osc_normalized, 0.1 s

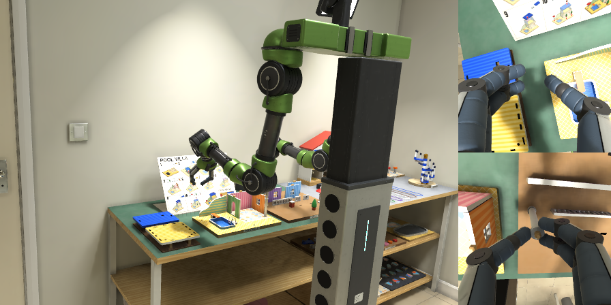R 560 -170 125, 1 -9 -100, 17 -98 10, 8, tips 0 -12 144, 12 13 146, -12 12 146. L 548 258 206, 50 7 -87, -29 -93 -24, 24, tips 0 21 145, 12 -20 146, -12 -19 146. Base. Camera -938 1119 680, 81 -56 -19, -56 -83 5

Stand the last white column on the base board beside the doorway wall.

[-0.002, -0.004, 0.020, 0.000, 0.000, 0.000, 1.00, 0.000, 0.000, 0.000, 0.000, 0.000, 0.000, 0.000, 0.000, 0.000, 0.000, 0.000, 0.000, 0.000, 0.000, 0.000, 0.62, 0.000, 0.000, 0.000, 0.000, 0.000, 0.000, 0.000, 0.000, 0.000, 0.000, 0.000, 0.000]
